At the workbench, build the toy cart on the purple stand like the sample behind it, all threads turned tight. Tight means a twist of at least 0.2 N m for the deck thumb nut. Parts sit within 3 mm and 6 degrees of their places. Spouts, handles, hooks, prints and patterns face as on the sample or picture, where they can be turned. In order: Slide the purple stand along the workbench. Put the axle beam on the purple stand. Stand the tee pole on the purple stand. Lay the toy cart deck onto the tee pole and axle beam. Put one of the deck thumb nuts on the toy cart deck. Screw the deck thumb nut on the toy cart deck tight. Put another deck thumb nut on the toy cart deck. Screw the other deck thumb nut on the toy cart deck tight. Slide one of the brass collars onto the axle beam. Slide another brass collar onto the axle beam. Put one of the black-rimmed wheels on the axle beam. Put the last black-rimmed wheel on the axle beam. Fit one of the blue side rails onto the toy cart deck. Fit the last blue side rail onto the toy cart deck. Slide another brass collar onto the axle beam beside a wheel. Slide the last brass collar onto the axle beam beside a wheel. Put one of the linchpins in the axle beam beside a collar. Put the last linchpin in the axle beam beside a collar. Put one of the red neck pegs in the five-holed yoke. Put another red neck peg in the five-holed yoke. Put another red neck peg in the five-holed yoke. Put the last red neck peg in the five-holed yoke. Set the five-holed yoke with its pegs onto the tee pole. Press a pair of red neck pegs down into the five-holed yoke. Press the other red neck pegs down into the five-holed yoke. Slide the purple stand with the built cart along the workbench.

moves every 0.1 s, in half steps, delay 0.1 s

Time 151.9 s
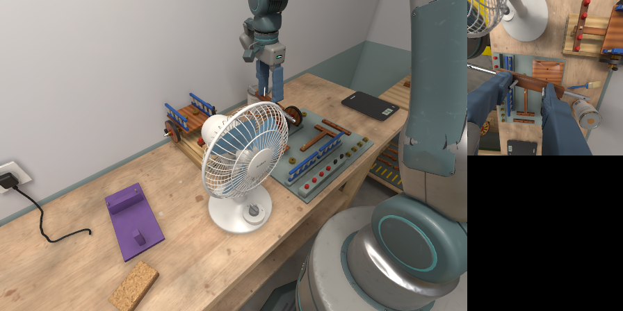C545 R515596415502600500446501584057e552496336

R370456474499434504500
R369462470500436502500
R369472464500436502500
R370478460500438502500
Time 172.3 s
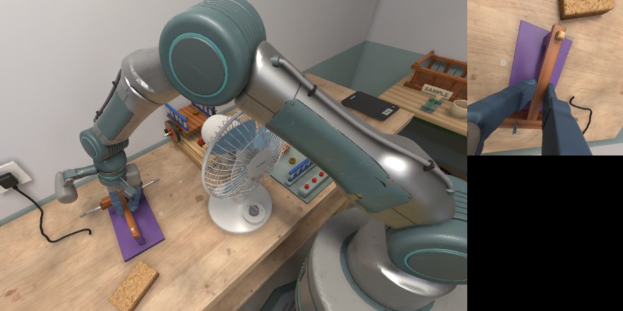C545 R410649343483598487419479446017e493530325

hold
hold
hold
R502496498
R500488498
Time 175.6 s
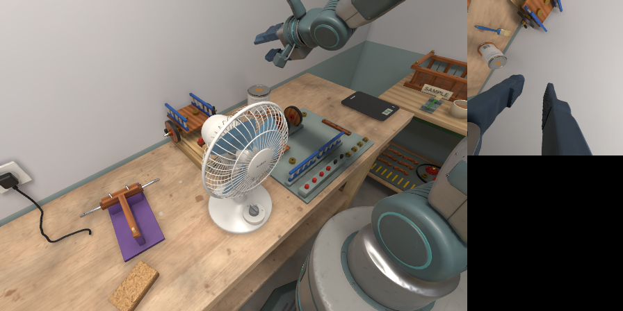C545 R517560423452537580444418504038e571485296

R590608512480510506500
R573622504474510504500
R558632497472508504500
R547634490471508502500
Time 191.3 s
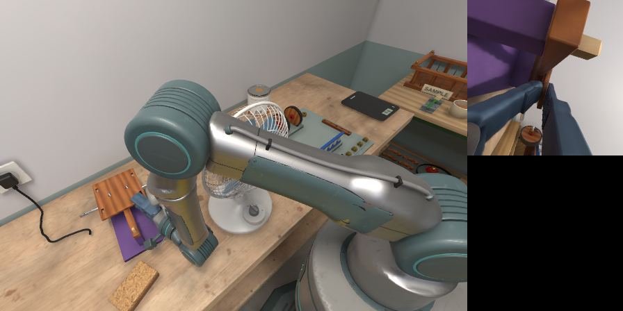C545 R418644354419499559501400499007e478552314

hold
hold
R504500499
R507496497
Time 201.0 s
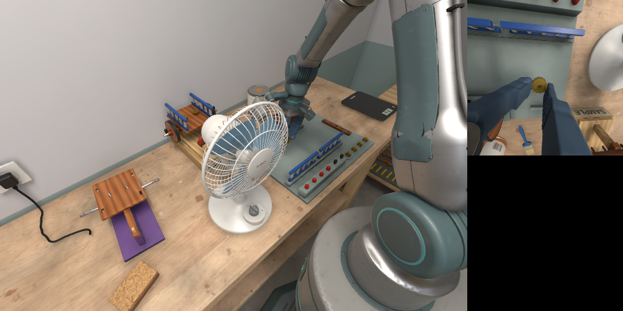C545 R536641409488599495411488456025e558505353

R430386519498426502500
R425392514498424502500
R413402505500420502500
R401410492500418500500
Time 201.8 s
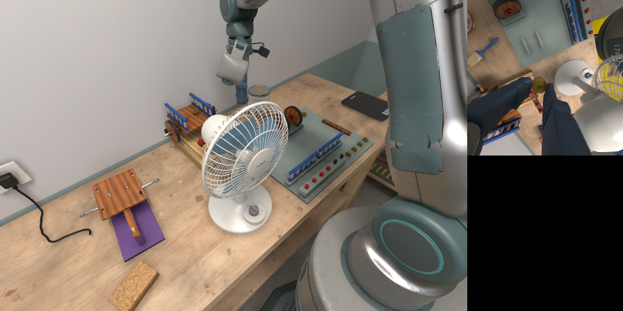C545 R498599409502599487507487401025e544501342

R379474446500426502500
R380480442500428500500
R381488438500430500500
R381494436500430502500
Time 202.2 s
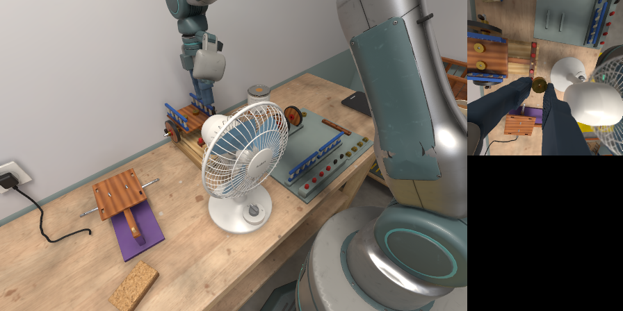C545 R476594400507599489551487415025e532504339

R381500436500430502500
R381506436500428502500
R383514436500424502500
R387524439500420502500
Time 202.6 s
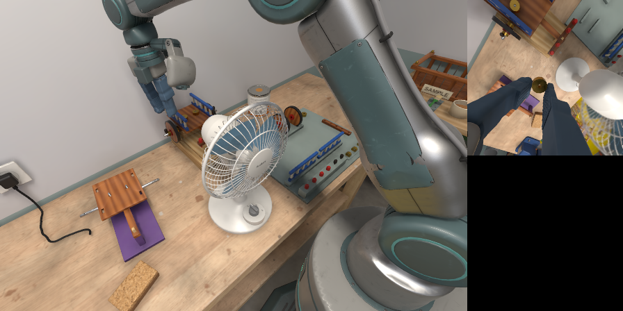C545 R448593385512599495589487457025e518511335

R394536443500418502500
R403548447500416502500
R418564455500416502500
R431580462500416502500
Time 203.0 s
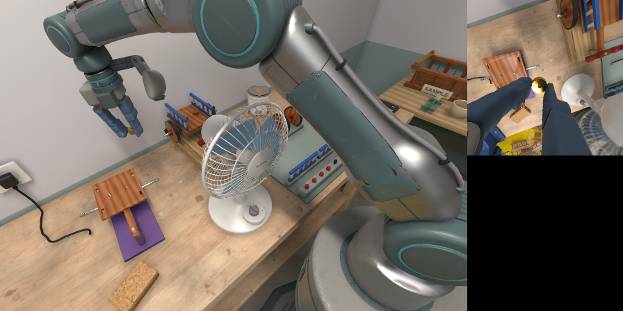C545 R429600375513599501599487507025e503521330

R444596467500416502500
R451604470500418502500
R463604475500428502500
R471596481502444502500
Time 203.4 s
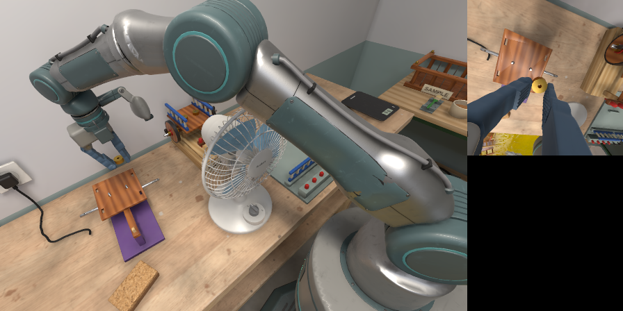C545 R414621366510599509573487567025e493530327

R486578491502468502500
R498560498500488502500
R503542503
R504528501
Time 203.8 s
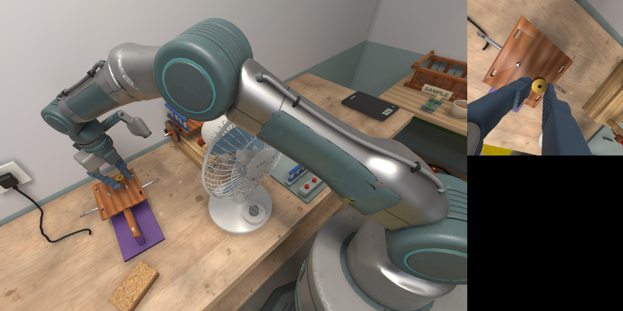C545 R411636365508599510558487580025e489536326

R504516499
hold
R502500500
hold
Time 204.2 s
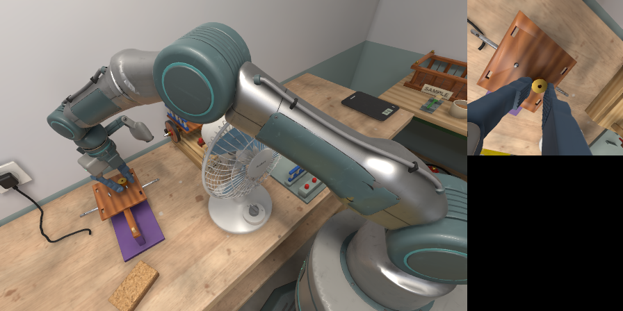C545 R411639365508599510558487580025e488538327

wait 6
R504500501
R506500501
hold
hold
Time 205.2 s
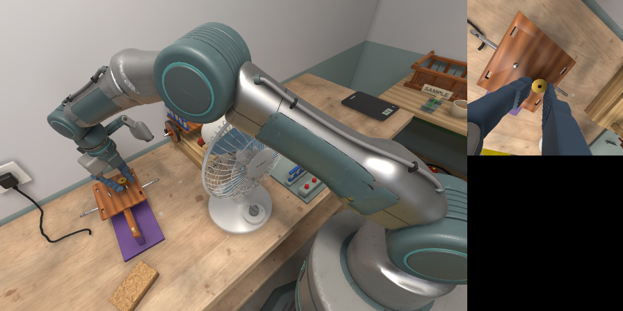C545 R412638365508599510558487580025e488538327

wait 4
R502506498502500500500
R502512498504498501500
R502516498
R502516498502500500500
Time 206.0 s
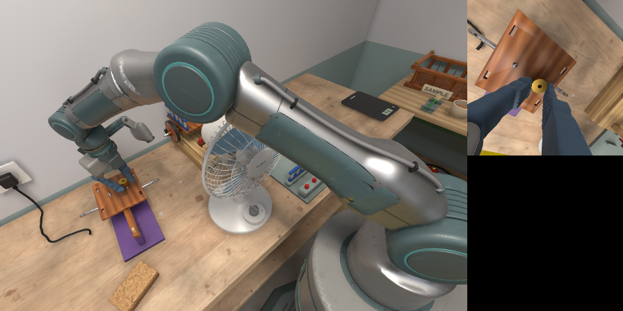C545 R412640365507599512558486580025e488538326

R502516498
R502516498
R502512498500500500504
hold
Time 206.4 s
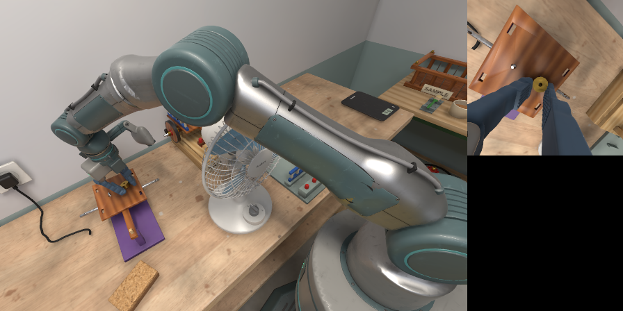C545 R412642365507599512558486580023e487539326

R504508501500500500500
hold
hold
hold
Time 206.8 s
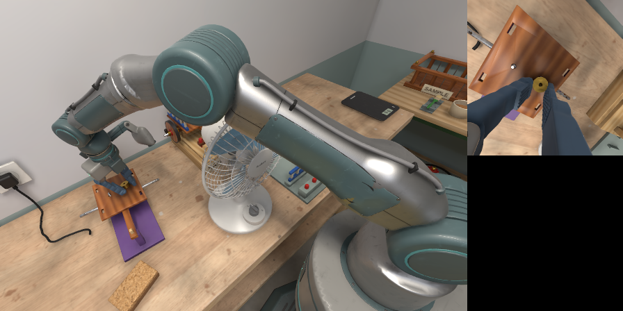C545 R412642365506599513558486580023e488538326

R505508497500524498500
R504508493500554498500
R503508488500584500500
R501508486500602500500
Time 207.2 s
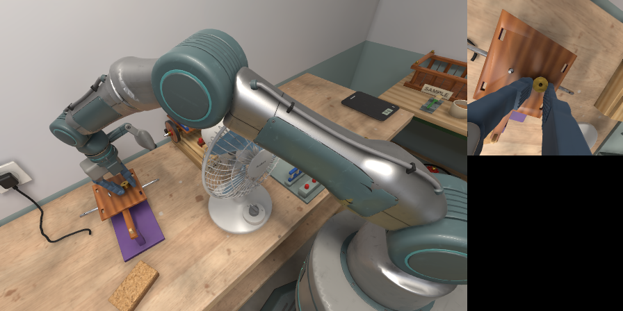C545 R412642364510599511575486564023e487540326

R499506485500612500500
R497506485498616500500
R495506487498616500500
R492504490500616500500
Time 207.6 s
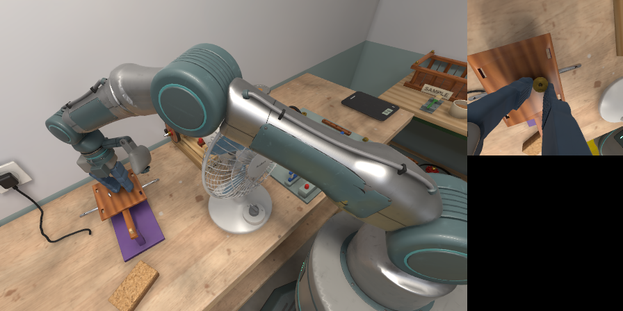C545 R411643361514599503599486502023e485545328

R490504491500616500500
R489504493500616500500
R488504497498616502500
R487504501500616502500
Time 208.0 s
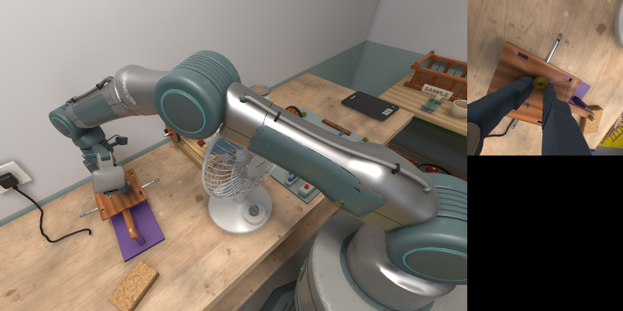C545 R409643359511599492569486429023e484548330

R489504504500616500500
R488504506500616500500
R490504508500616502500
R493504511500616502500
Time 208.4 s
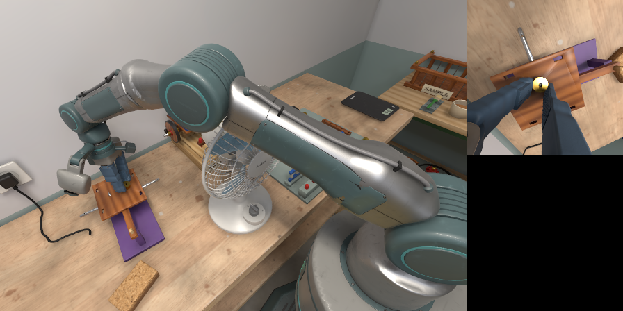C545 R405643360500599486486487402023e486547333

R495504511500616502500
R499504514500616500500
R501504513500614500500
R505504513500614500500
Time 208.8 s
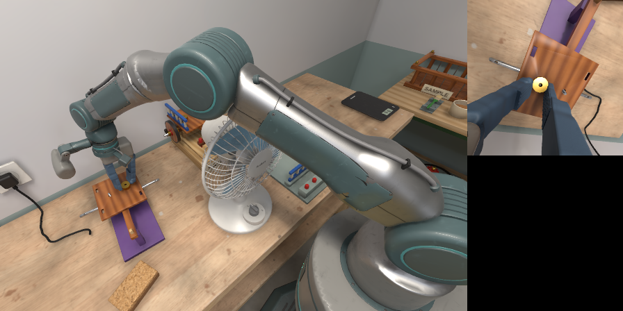C545 R404643363490599491419486443023e489541333

R508504512502616500500
R510504510502616500500
R512504509502616500500
R513504507502616500500
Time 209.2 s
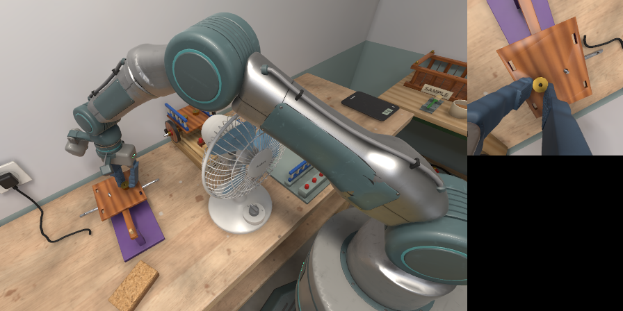C545 R405643366486599501403486520023e491536331

R516504504502616500500
R516504502502614500500
R515504497500616500500
R515504495500612498500
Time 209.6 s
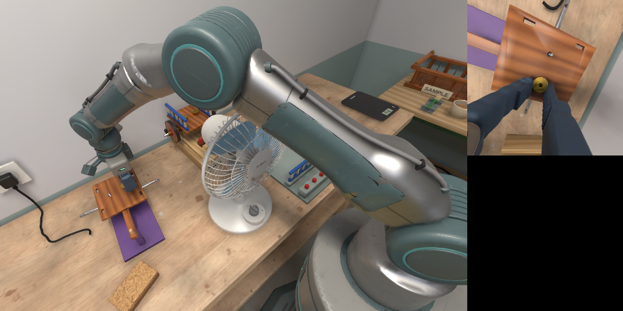C545 R408643367491599511448485584023e491534328

R512504494500596500500
R510504494502572500500
R505504495500542500500
hold
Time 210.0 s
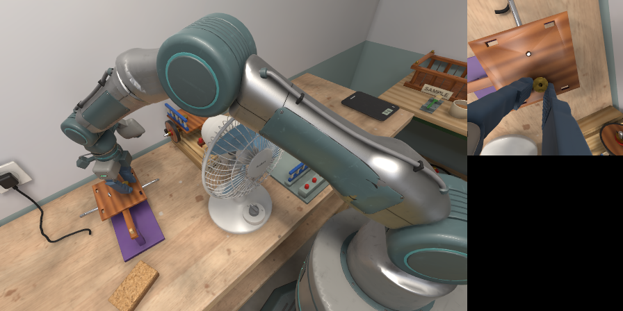C545 R411643367499599515505485599023e490535327

hold
R500504500
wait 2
R493502503500474500510
R485500505498444500509
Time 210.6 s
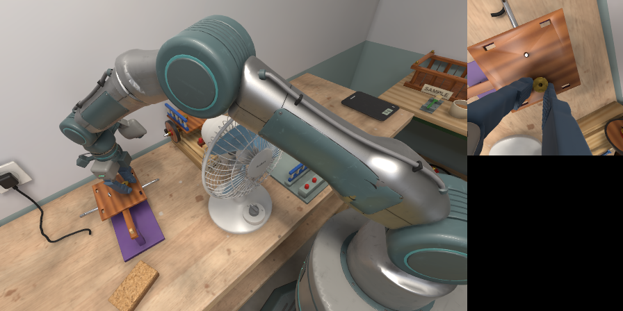C545 R411643366500599514507486599023e489536327

R477498501498412500500
R480494497498392498500
R483492492500380500500
R486494489500378500500
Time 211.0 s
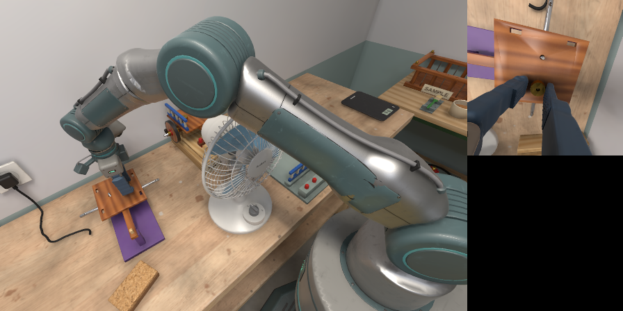C545 R407642367494599511455488588032e489536328

R491498486500378500500
R493500484500378500500
R499500485498378502500
R504500484498378502500
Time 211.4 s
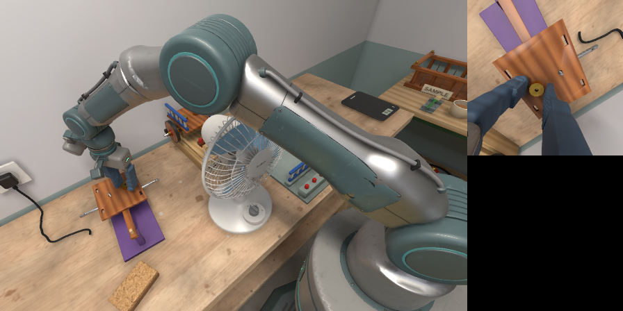C545 R404642364489599504403488522032e490536329

R507500485498378502500
R508502483500378500500
R511502486500378500500
R515500489498378500500
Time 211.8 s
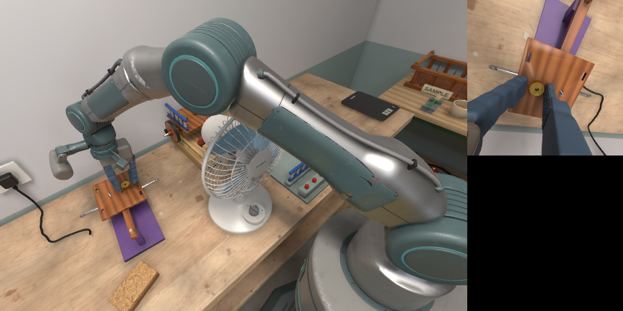C545 R405642361491599493427488433032e490538331

R518500492498380500500
R519500496498380500500
R519502498498378500500
R518500502500378500500
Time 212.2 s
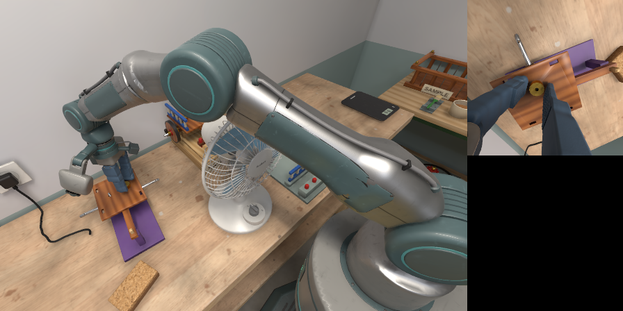C545 R408641359500599488504488401032e488541332

R517500506500378500500
R517502508500378500500
R514504511500378498500
R509504512500380500500
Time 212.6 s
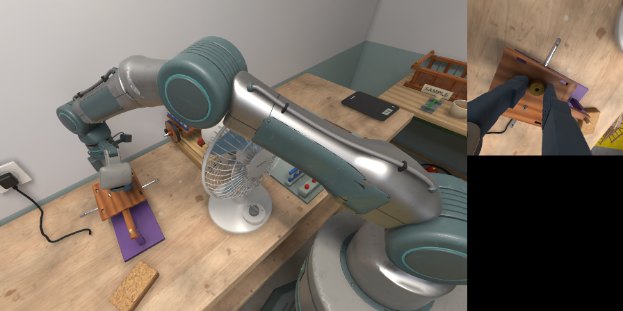C545 R411642361509599493578488439032e487544331

R507506514500380500500
R505508515500382500500
R499508512500400500500
R496506509500424500500
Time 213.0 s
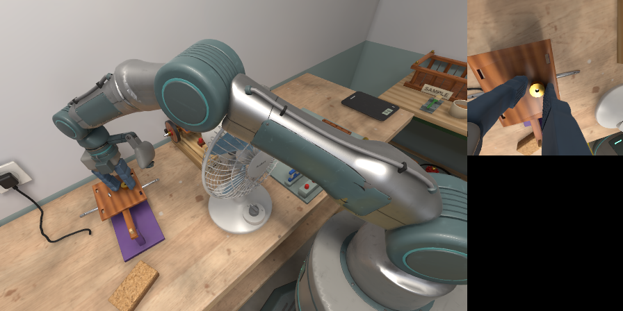C545 R412643363512599501599488508032e486544330

R497504503502458500500
R498502500502484500500
hold
hold
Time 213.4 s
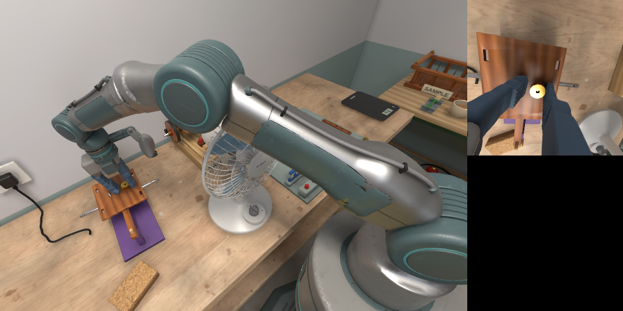C545 R411643365511599505589488543032e486544329

R500502498500502500488
hold
hold
hold
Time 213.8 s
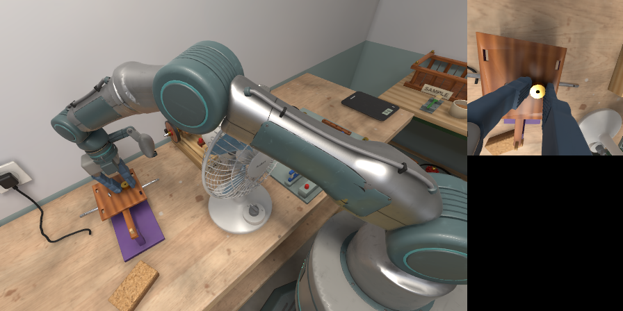C545 R411643365512599505589487543025e485544329

R500500498500506502500
R501500496500528502493
R502500492500554500504
R500500490500586500500
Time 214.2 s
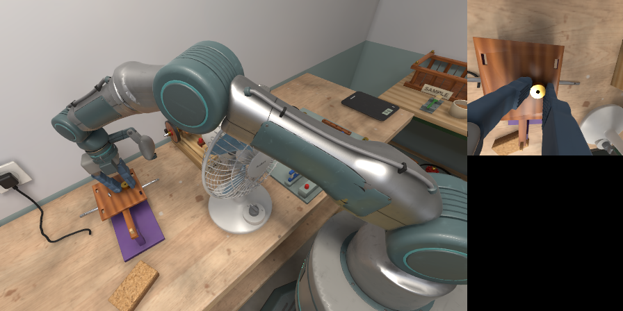C545 R411644365511599504592488536025e486544329

R499502487502610500500
R497502485502622500500
R495502485500624502500
R492502488500624502500
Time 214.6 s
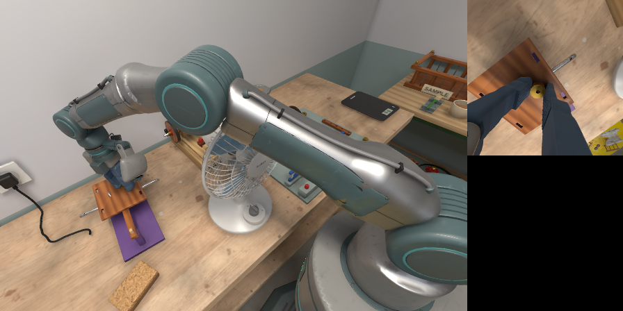C545 R411643362512599497594487468025e485546330

R490502490500624502500
R489502493500622500500
R489502495500622502500
R488502499502622500500
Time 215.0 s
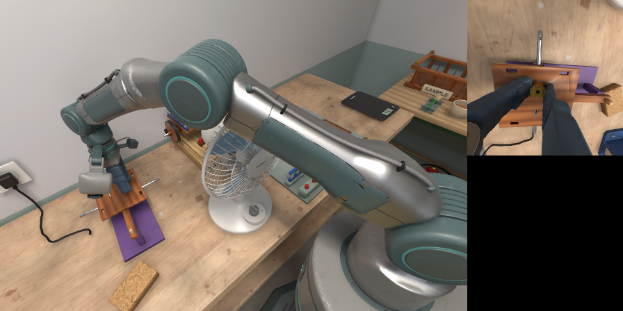C545 R409644360504599488526488404025e487545332

R489502502502622500500
R491500504500622500500
R492500506500622502500
R492500508500622502500
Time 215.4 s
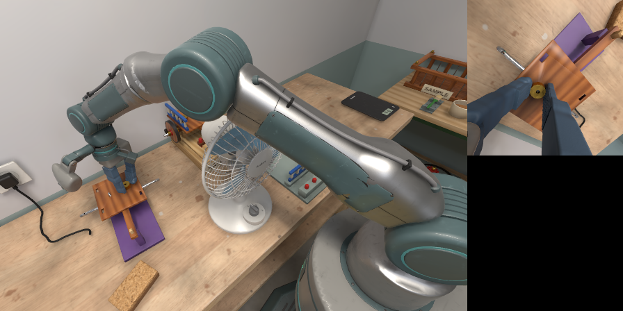C545 R406644361494599490444488418025e489541332

R495500511502622500500
R497500512502622500500
R501500513502620500500
R504500511500620502500
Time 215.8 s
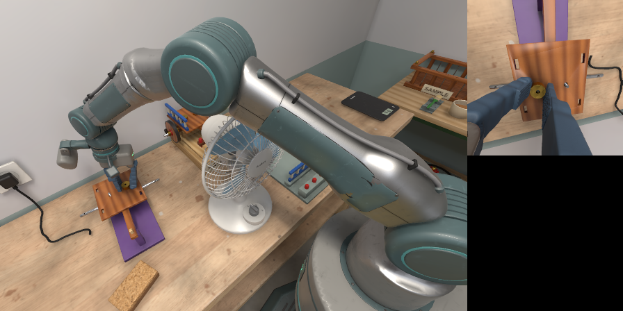C545 R405644363488599499401488490025e490537330

R506500512500622500500
R508500510502622500500
R510500509502622498500
R513500507502622500500
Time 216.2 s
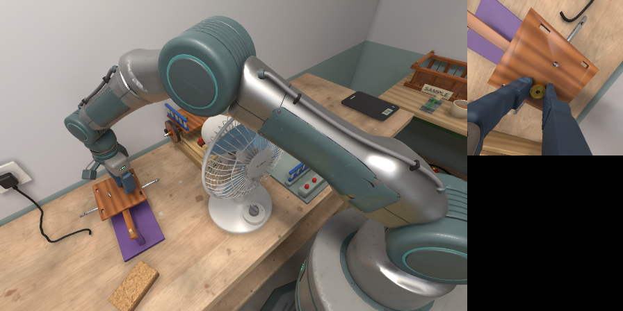C545 R406644366491599509428488568025e490537328

R513500505500618500500
R512500501500600500500
R510500500500576500500
R506500499502544500500
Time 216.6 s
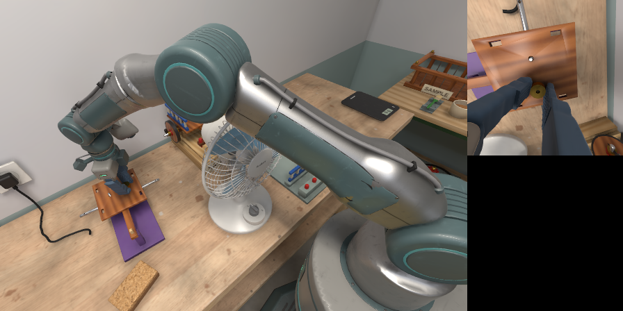C545 R408644367499599512495488599025e488538328

hold
hold
R500500498500500500500
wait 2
R498498500500472500510
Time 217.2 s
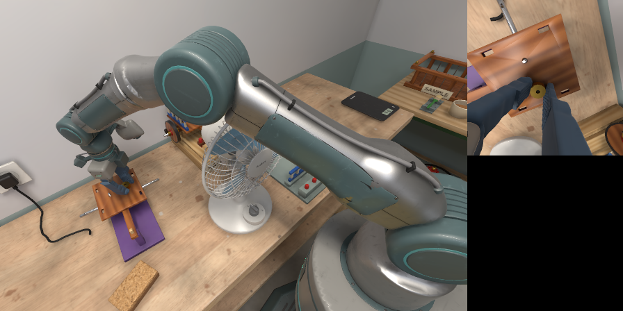C545 R409644367501599512509488599025e488539327

R494496501500442500507
R490492500500412500500
R488490497500392500500
R489492493500382502500
